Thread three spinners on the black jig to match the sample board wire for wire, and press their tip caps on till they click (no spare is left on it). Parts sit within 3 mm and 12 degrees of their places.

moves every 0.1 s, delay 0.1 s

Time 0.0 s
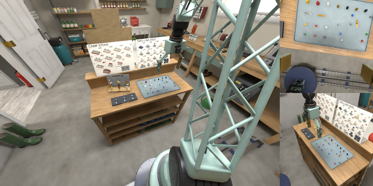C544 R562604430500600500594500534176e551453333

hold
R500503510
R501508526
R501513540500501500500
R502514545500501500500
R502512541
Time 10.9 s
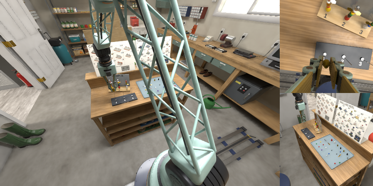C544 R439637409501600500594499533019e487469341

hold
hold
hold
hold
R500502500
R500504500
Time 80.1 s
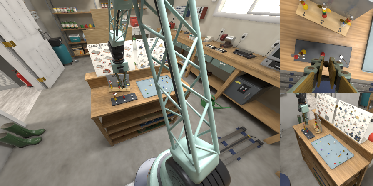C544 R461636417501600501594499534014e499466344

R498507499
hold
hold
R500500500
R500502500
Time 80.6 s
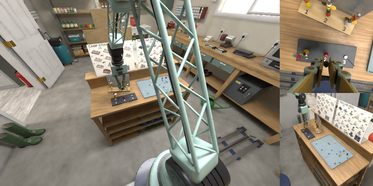C544 R459639415500600500594500534014e497467345

R500503500
R499504500
R499505500
R500505500
hold
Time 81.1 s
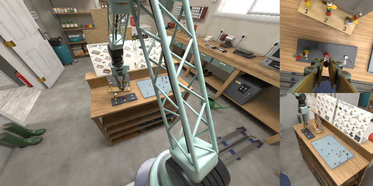C544 R459641415500600500594500534014e497468346

hold
hold
R500513500
R500527500
R500536501
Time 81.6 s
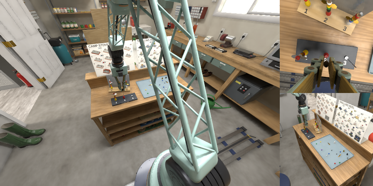C544 R459643415500600500594500534014e496470348

R500533500
R500526500
R500519500501500500514
R500509500
hold
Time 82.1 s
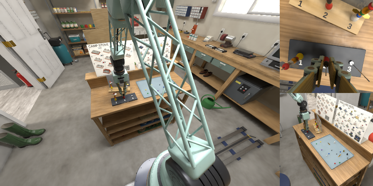C544 R459659415500600500594500534014e491478356

hold
hold
hold
hold
hold
R500482500
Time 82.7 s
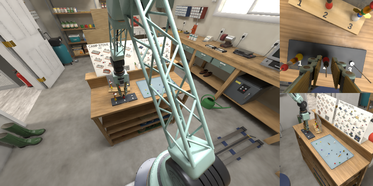C544 R459660415500600500594500534028e491478357

R500464500
R500454499
R501457500
R506464502499500500500
R514471504
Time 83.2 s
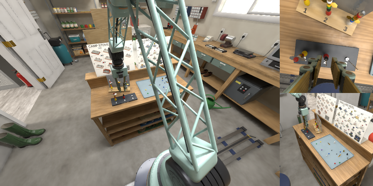C544 R459643415500600501594500534028e496469347

R528483510
R542491514
R550497517
R552501517
R552507517
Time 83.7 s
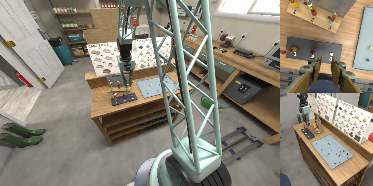C544 R476633421499600500594501534028e508464345

R552513517
R548521516
R546527515
R543533514
R539537512
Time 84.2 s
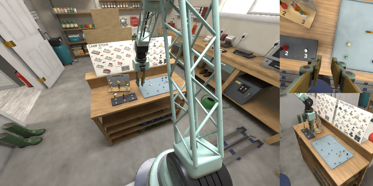C544 R501640429498600499594502534028e522468355

R534538511
R529538510
R520535506
R510531503
R504524501
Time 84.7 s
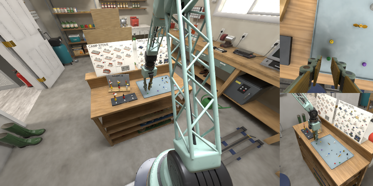C544 R520661435498600499594502534028e530479370

R501517501
R499508500
hold
hold
hold
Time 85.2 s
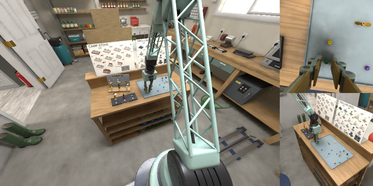C544 R521669435500600500594500534028e529483375

R500508500
R500514500500500500481
R500512500
hold
hold
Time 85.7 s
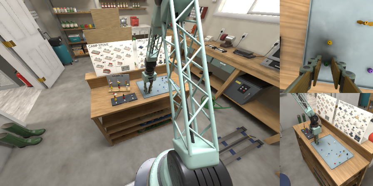C544 R521673435500600500594500534026e529486377

hold
hold
hold
hold
R500486500
R499471500
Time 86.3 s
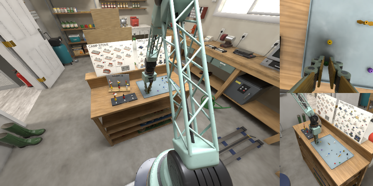C544 R521673435500600500594500534013e529486377

R494461497
R487462496
R478462492
R470462490
R465465489
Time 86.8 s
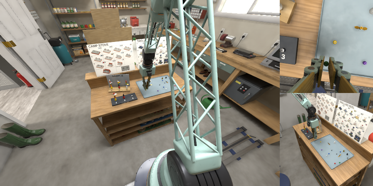C544 R514652433500600501594500534013e527474364

R463468488
R461471487
R458476486
R455483486
R453489485
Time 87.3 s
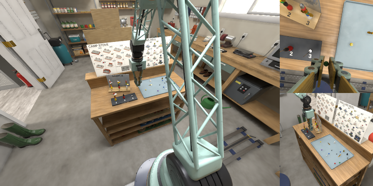C544 R493636426501600501594499534013e517465350

R452494485
R452499484
R455502485
R460503487
R467506490
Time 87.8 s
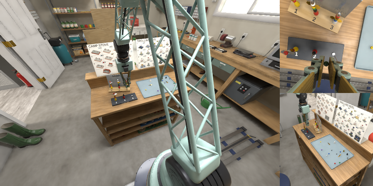C544 R468634418502600501594498534013e504464344

R475510492
R485512495
R493511498
R498507500
hold
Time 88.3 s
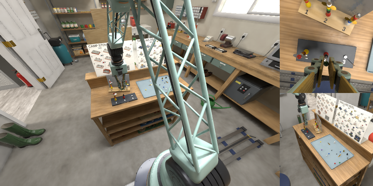C544 R459639415500600500594500534013e497467345

hold
R500500500
hold
R500502500
R500503500
R500505500
